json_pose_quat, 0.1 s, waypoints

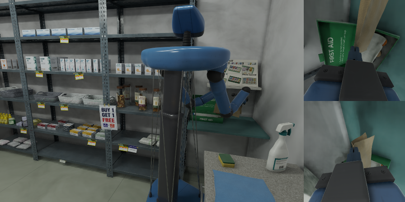R 689 -243 192, 61 30 -73, -65 -33 -68, 2. L 600 -65 191, 60 31 -73, -66 -33 -68, 2. Base. Camera -1097 -694 594, 72 66 -23, 68 -74 2
{"right": {"position": [0.689, -0.243, 0.192], "rotation": [0.310, -0.792, 0.489, -0.193], "gripper": 0.002}, "left": {"position": [0.600, -0.065, 0.191], "rotation": [0.312, -0.793, 0.487, -0.190], "gripper": 0.002}, "base": [0.000, 0.000, 0.000]}

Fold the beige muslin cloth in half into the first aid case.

{"right": {"position": [0.684, -0.217, 0.191], "rotation": [0.314, -0.791, 0.488, -0.196]}, "left": {"position": [0.596, -0.039, 0.190], "rotation": [0.318, -0.792, 0.486, -0.190]}}
